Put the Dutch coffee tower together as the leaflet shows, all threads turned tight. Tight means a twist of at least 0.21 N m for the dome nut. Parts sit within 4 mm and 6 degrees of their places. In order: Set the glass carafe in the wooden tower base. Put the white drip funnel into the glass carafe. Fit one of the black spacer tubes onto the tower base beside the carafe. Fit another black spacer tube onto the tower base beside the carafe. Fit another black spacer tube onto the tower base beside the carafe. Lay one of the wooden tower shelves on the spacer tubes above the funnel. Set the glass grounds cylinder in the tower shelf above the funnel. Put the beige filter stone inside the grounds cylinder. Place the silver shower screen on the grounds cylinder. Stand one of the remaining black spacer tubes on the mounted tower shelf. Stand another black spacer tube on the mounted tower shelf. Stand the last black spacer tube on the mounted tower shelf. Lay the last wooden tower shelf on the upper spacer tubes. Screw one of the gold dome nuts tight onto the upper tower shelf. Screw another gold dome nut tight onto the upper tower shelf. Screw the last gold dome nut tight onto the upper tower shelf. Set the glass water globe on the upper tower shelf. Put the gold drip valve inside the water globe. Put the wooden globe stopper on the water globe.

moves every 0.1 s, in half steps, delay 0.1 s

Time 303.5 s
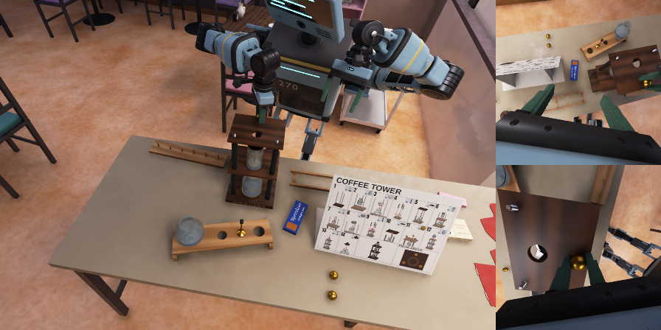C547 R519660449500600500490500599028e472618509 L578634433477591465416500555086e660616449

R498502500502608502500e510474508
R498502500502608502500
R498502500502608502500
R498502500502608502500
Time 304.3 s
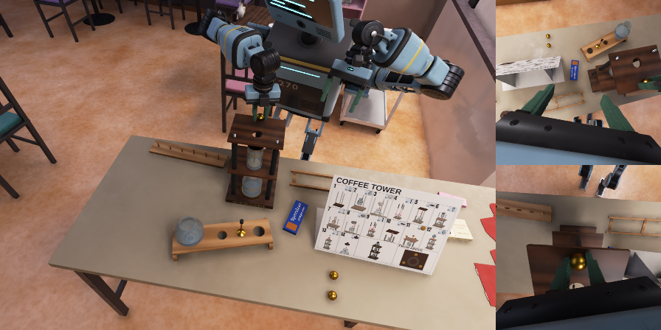C547 R519660449501600500600499502028e475608512 L578634433477591465416500555086e660616449

R498502498500594502500
R498502498500570502510e514480508
R498502500500512502500
R498502500500454500500
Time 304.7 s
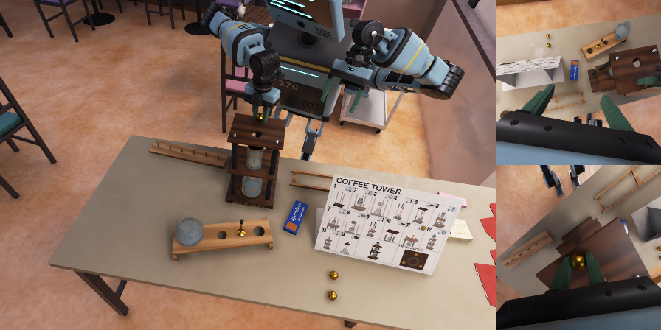C547 R519660449501600500584499446035e478604514 L578634433477591465416500555086e660616449

R500500500500416500500
R500500498500398500500
R500500500500392498500e490522490
R500500500498392498500
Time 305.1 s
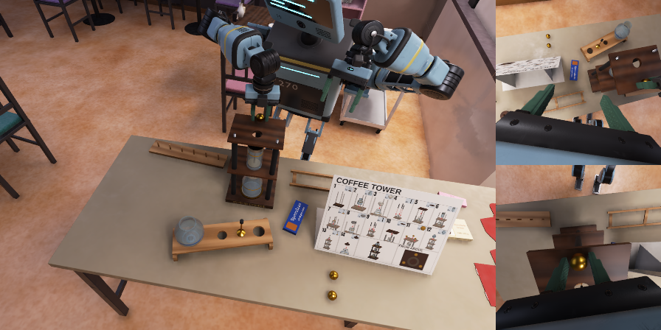C547 R519661449500600501600499508038e476608512 L578634433477591465416500555086e660616449

R500500500498392498500
R500500500500392500500
R500500500500392500500e494518492
R500500498498392498500
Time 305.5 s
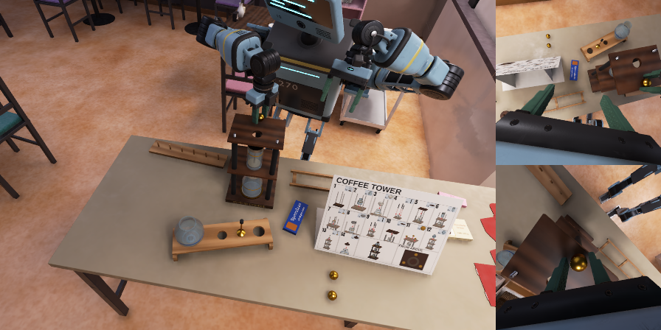C547 R519661449500600501561500579038e473613510 L578634433477591465416500555086e660616449

R500500500500392498500
R500502500500392500500
R500500500500392500500e496516494
R498500500500392498500
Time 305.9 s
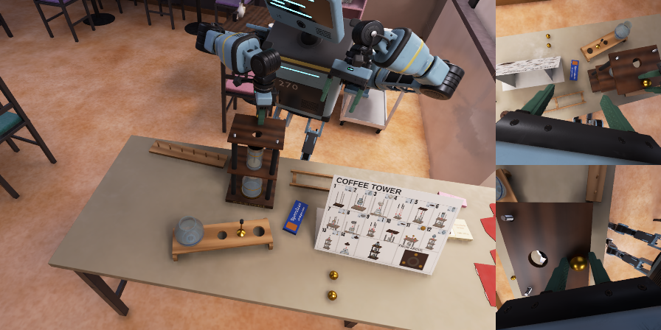C547 R519661448499600500483500599038e472618508 L578634433477591465416500555086e660616449

R500500500500390498500
R500500500498392500500e496518494
R500500500500394500500
R500500500500392500500e498512496
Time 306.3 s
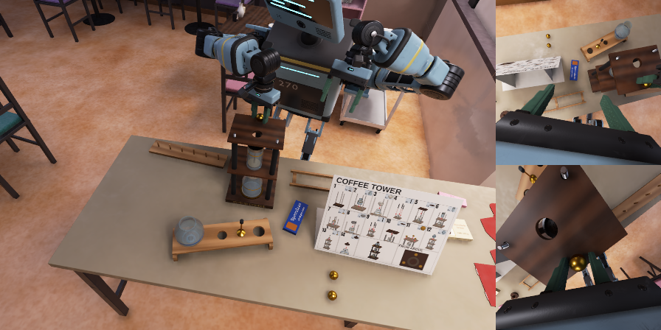C547 R519661449500600499416500554038e471622507 L578635433477591465416500555086e660616449

R502500500500392498500
R500500500500394498500
R500500498500406500500
R500500498500426500500
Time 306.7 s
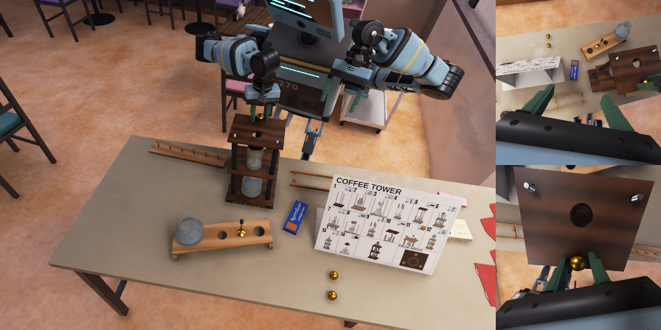C547 R519661449501600500403500476038e470625506 L578634433477591465416500555086e660616449

R500500500500458500500
R500500502500486500500
hold
hold
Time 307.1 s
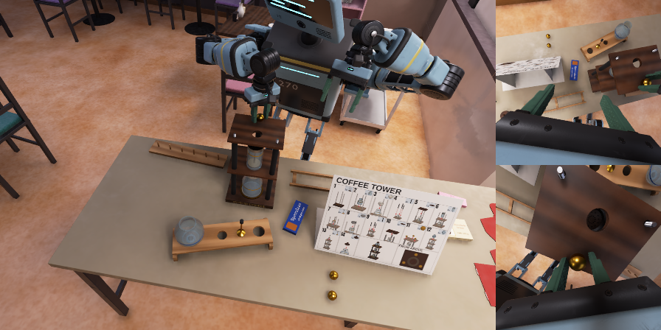C547 R519661449500600500413500451038e470627505 L578634433477591465416500555086e660616449

R500500500500532500487e500490504
R500500500500566500500
R500500500500588500500
R498500498500602502500
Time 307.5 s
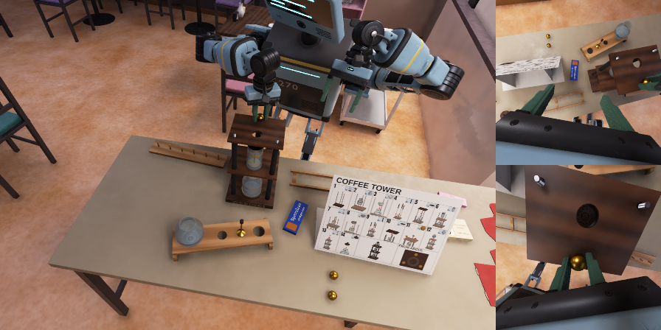C547 R519661449501600500402500482028e470626506 L578634433477591465416500555086e660616449

R498500498500608502500e504480506
R498500500500608502495
R498500500500608502500
R498502500502608502500e504480508
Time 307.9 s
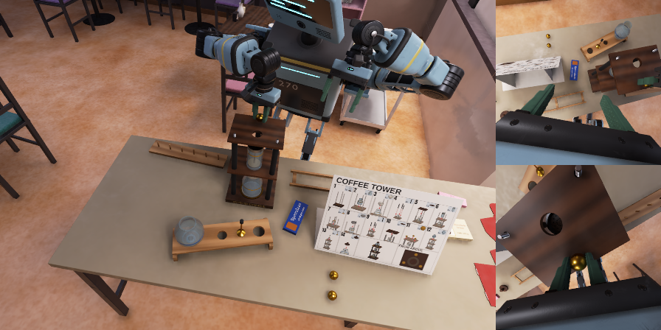C547 R519661449500600499419500559028e471622507 L578634433477591465416500555086e660616449

R498502500502608502500
R498502500502608502500
R498502500502610502500
R498502500502608502500e508476508
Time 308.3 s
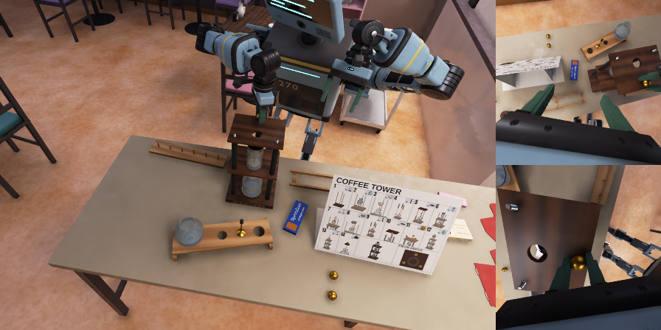C547 R519661449500600500489500599028e472618508 L578634433477591465416500555086e660616449

R498502500502608502500
R498502500502610502500
R498502500502608502500
R498502500502608502500e510476510
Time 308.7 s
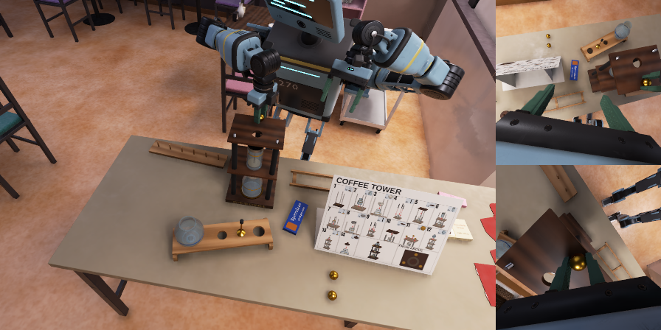C547 R519661449500600501566500575028e473614510 L578634433477591465416500555086e660616449

R498502500500608502500
R498502500500608502500
R498502500502610502500
R498502500502606502500e516472510
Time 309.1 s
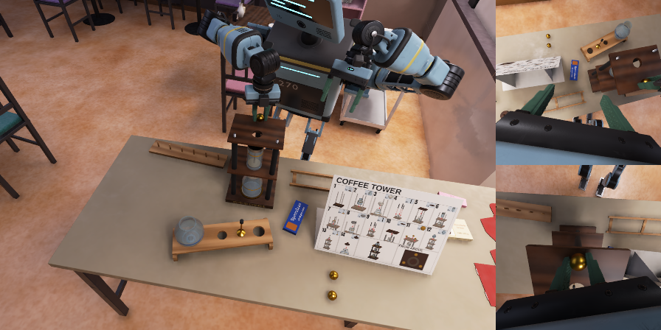C547 R519661449501600500600499501028e475609512 L578634433477591465416500555086e660616449

R498502500502592502500
R498502500500570502510
R498502500500512502500
R500502500500454502500
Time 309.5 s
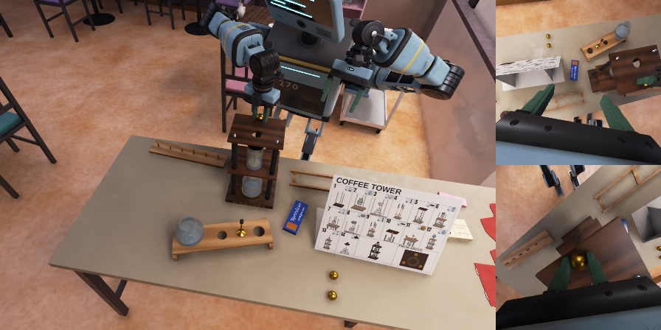C547 R519661449501600500584499446038e477604514 L578634433477591465416500555086e660616449

R500500500500416500500
R500500500500398498500e488522492
R500500500500392498500
R500498500498392500500
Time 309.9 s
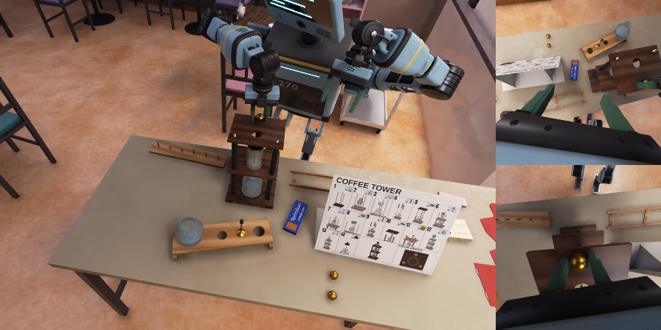C547 R519661449501600501600499508038e476608512 L578634433477591465416500555086e660616449

R500500500498392498500
R500500500500392498500e492520492
R500500500500392500500
R502500500500392500500
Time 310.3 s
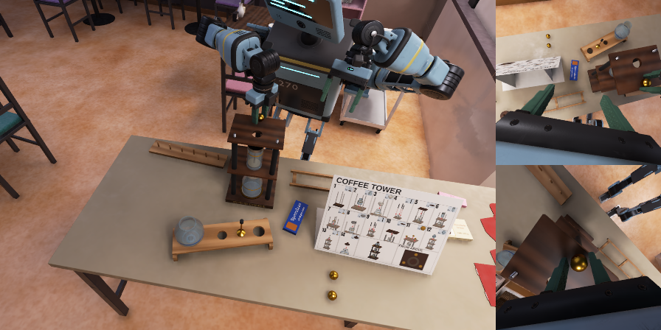C547 R519661449500600500561500579038e473613510 L578634433477591465416500555086e660616449

R500502500500392498500
R498500498500392498500e494518494
R498500500500392498500
R500500500498392500500
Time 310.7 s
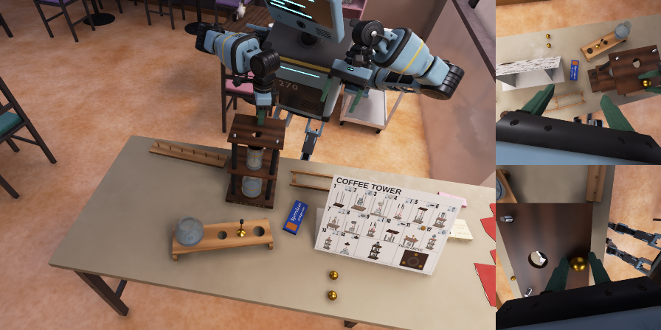C547 R519661449500600500483500599038e472618508 L578634433477591465416500555086e660616449

R502500500498392500500e496516494
R502500500500392498500
R500500500500392500500
R498500498500392500500
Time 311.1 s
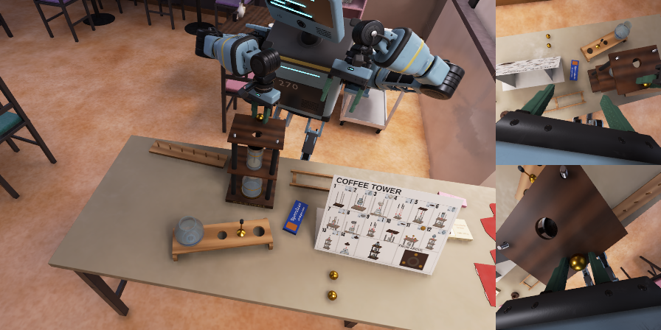C547 R519661449500600500416500554038e471622507 L578634433477591465416500555086e660615449

R500500500500392500500e498510498
R502500500500394498500
R500500500500406498500
R500500500500424500500
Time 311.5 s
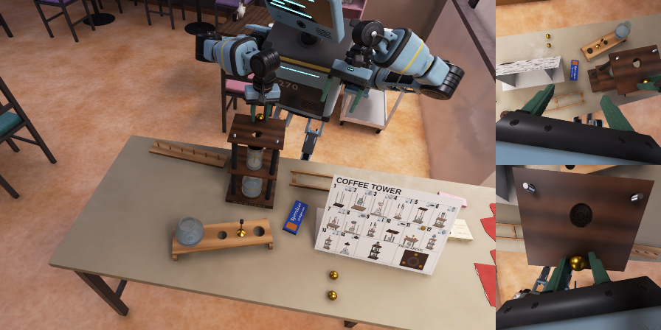C547 R519661449501600500403501477038e470625506 L578634433477591465416500555086e660616449

R500500500500456500500
R500500500500486500500
hold
R500500500
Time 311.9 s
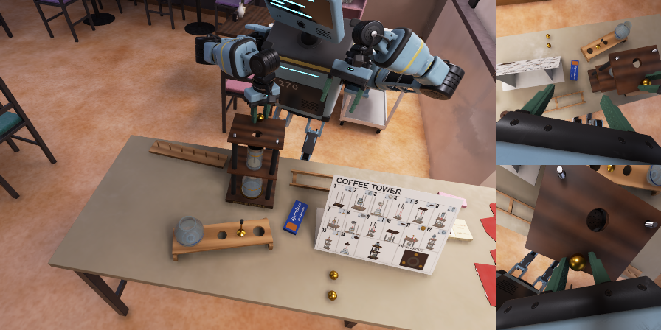C547 R519661449501600500413500451038e470627505 L578634433477591465416500555086e660616449

R500502500500506500480
R500502500500534500500
R500500500500564500500
R498500498500590502500e502482506
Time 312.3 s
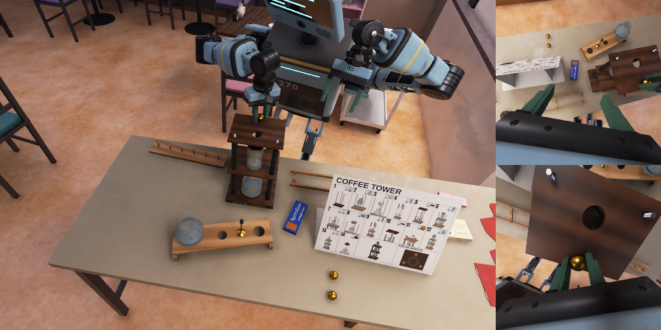C547 R519661449501600500406500467028e470627505 L578634433477591465416500555086e660616449

R498500498500608502500
R498500498500614502500
R498500498502614502500e504482506
R498500498502614502500
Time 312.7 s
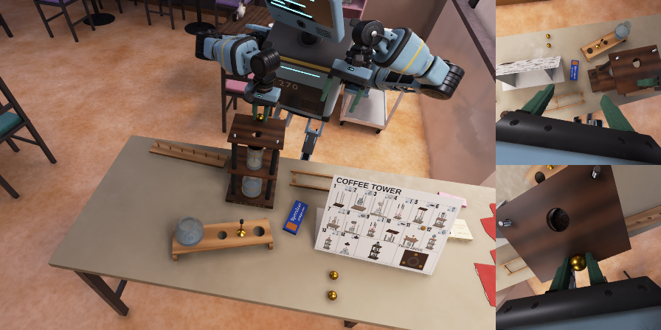C547 R519661449500600499411501545028e470624507 L578634433477591465416500555086e660616449

R498500498502614502500
R498500500500602502500e506478506
R500500500500582502500
R500500500502548502500
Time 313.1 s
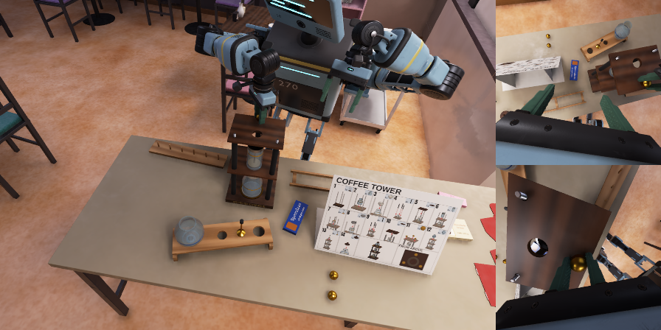C547 R519661449500600499469501595028e471619508 L578634433477591465416500555086e660616449

hold
hold
hold
R500500500500502500514
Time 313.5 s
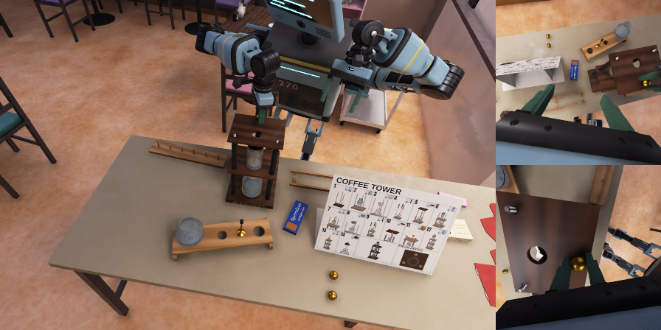C547 R519661449500600500481500598028e472618508 L578634433477591465416500555086e660616449

hold
hold
hold
R500492500
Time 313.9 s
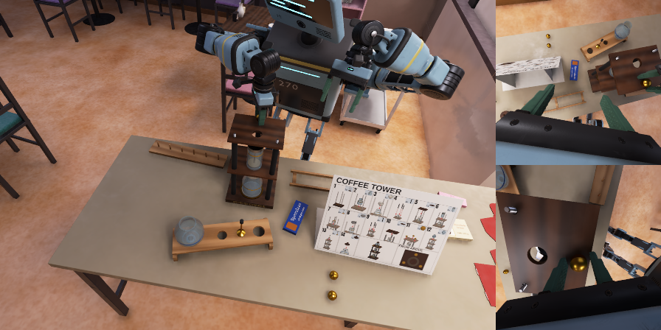C547 R519661449500600500482500598042e472618508 L578634433477591465416500555086e660616449

R500480500
R496468504
R486458512
R466462530
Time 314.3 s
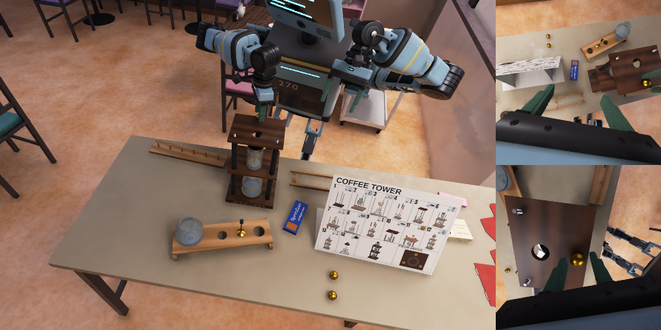C547 R518656449500600500482500598042e472617509 L578634433477591465416500555086e660616449

R446480550
R432494562e436498562
R426502568e432504570
R424504570e434512572
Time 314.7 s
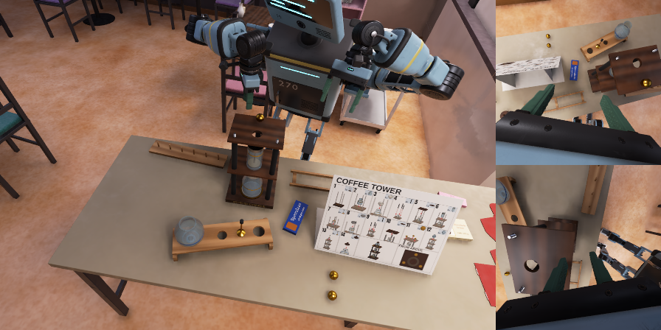C547 R506652461500600500482500598042e462615519 L578635433477591465416500555086e660616449

R424504570e438516576
R436506560e450516568
R454504544
R472502526
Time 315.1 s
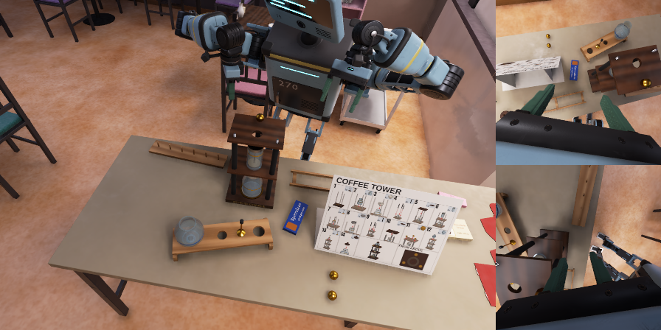C547 R490653475500600500482500598042e449618535 L578634433477591465416500555086e660616449

hold
hold
hold
R500500500
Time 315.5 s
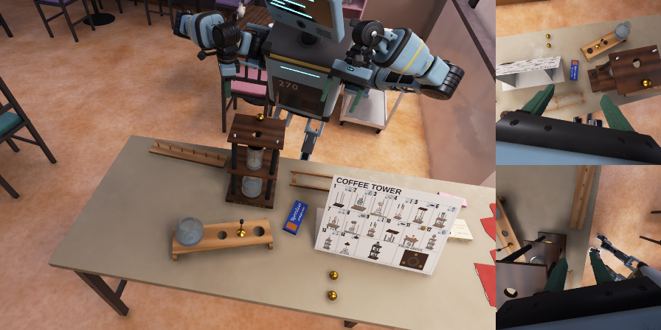C547 R488653477500600500482500598042e446619538 L578634433477591465416500555086e660616449

B501501497
B504502488
B508504474
B513507461
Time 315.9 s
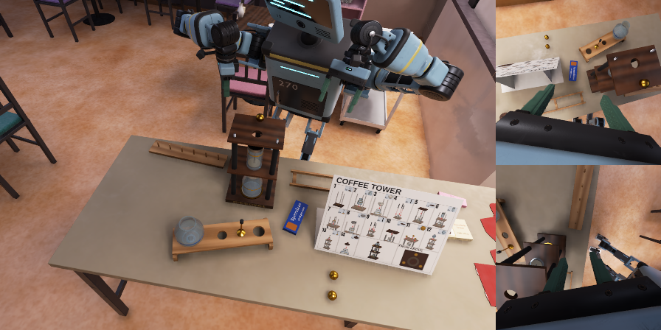C547 R486653478500600500484500599042e446619539 L575634432476591465418500557086e659616447

B517509450
B520511440
B522511433
B523512428
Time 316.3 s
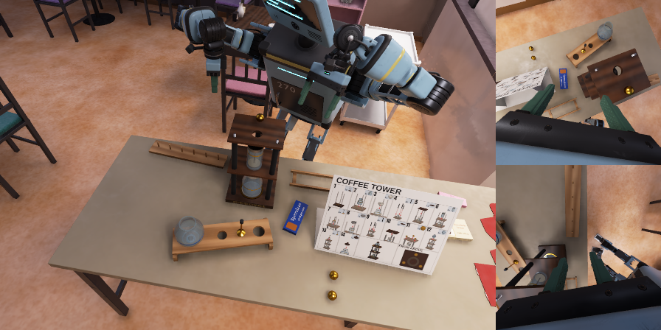C547 R475653486500600500501500600042e445619551 L554634426470591470428500570086e642616429

B524512427
B524512427
B522511432
B520511437
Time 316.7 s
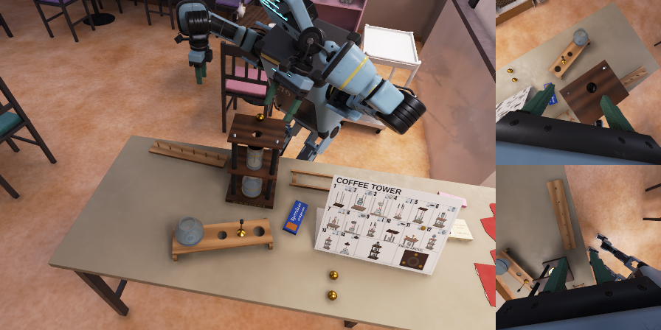C547 R461653499500600500523500597042e447619570 L525634423465591477446500584086e611616406

B518510444
B515508455
B511505467
B506503480
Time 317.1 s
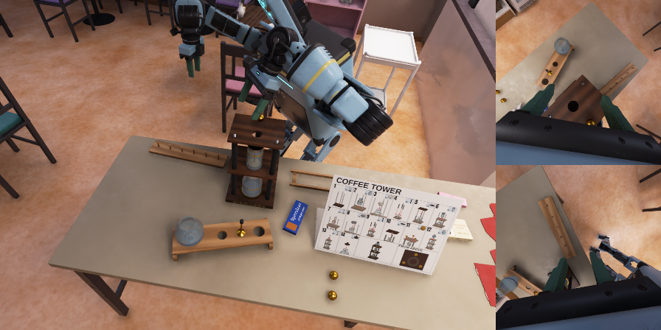C547 R453653510500600500538500592042e451619584 L505635425461591483460500591086e585616394

hold
hold
hold
hold
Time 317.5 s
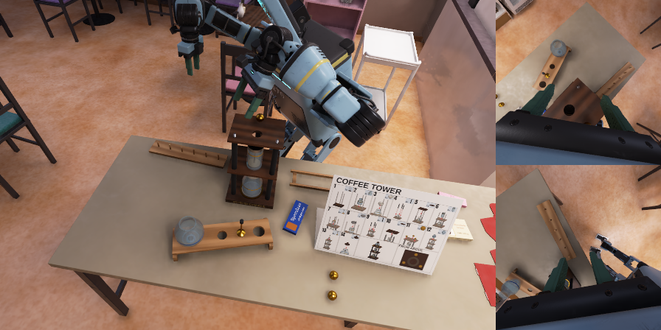C547 R453653512500600500540500592042e452619586 L502634426461591484462500592086e579616392

hold
hold
hold
L508510490500500500461
